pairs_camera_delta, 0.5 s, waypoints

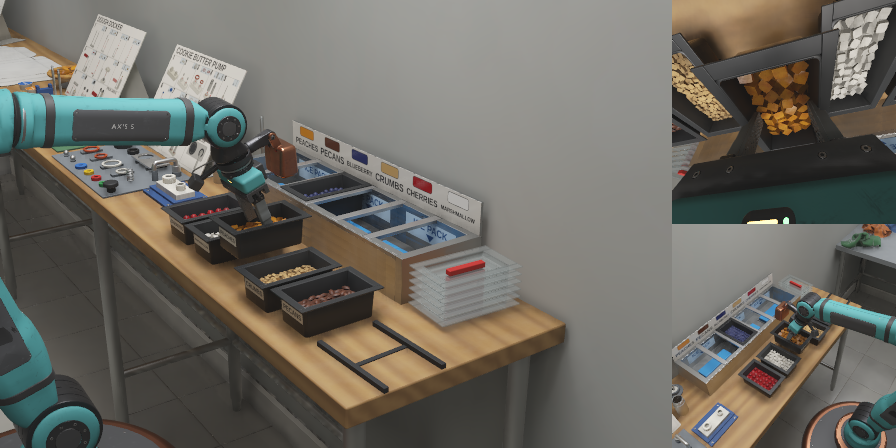R -153 -8 1791, 29 80 53, -55 -31 77, 63. Camera 782, -1 -92 -38

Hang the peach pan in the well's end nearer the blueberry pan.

position x=-3 y=-99 z=+84 rotation rx=+0.0 ry=+0.0 rz=+0.0 grip=+6
